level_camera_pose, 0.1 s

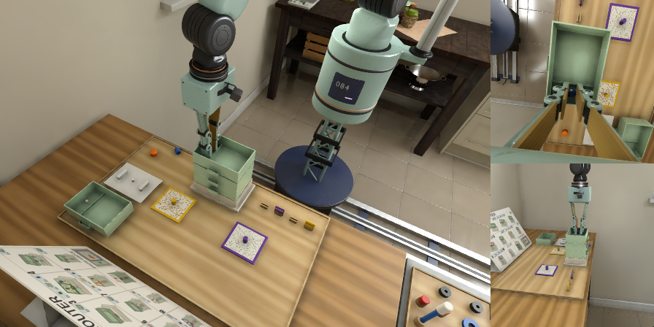R -52 608 624, 0 100 0, -47 0 -88, 17. Base. Camera 784, 6 73 68, 100 -9 0
R487652406500600500453500412017 B500500500

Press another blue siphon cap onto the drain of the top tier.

R487653406500600500453500412000
